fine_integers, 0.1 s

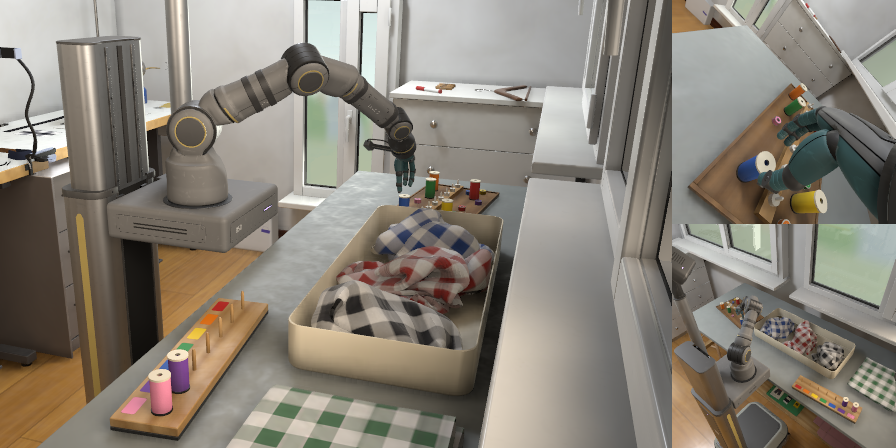R 429 440 92, 0 5 -100, 14 99 5, 47, tips 13 10 105, 20 69 105, 5 69 105. Base. Camera 778 -1299 580, -28 90 -32, 95 30 2
42882,43982,9236,-2132,-31329,-716,4669,1300,963,10488,1965,6872,10547,537,6913,10546,0,0,0

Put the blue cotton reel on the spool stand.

42869,44061,8308,-2077,-31357,-774,4664,1302,928,10491,1960,6865,10550,533,6894,10542,0,4,1
